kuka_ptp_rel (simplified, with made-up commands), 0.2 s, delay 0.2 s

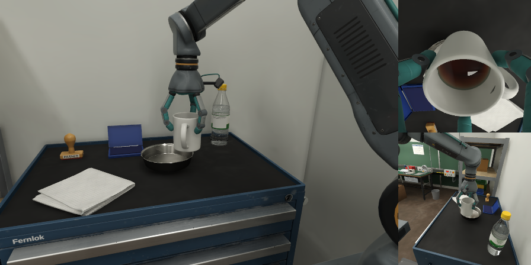R joints 67 30 83 -23 80 -145, 269 -485 125, -1 1 -100, 56 83 0, 70, tips 0 -45 146, 38 22 146, -36 20 146. Torso joints 538. Camera 440 169 316, -29 -91 -30, -96 30 3

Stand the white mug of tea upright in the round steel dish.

PTP_REL {A1 -0.70, A2 1.34, A3 -2.20, A4 -0.41, A5 1.10, A6 0.28}
GRIP(55.5)
